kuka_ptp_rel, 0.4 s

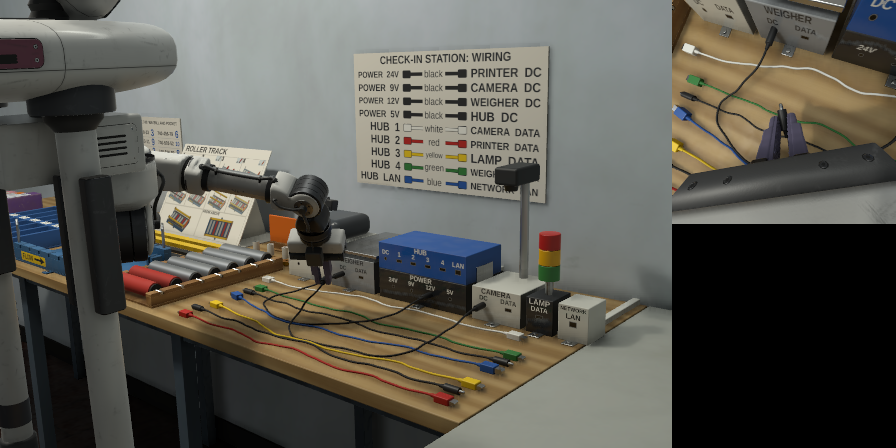R joints -61 98 97 121 -63 -82 -97, 751 69 72, 42 28 -87, 54 -84 -1, 11. Torso joints 603. Base. Camera -360 -1030 523, 71 67 -21, 68 -73 -4

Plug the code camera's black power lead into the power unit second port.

PTP_REL {A1 5.39, A2 -1.62, A3 0.89, A4 -2.97, A5 1.46, A6 6.73, A7 11.62}
GRIP(0.2)
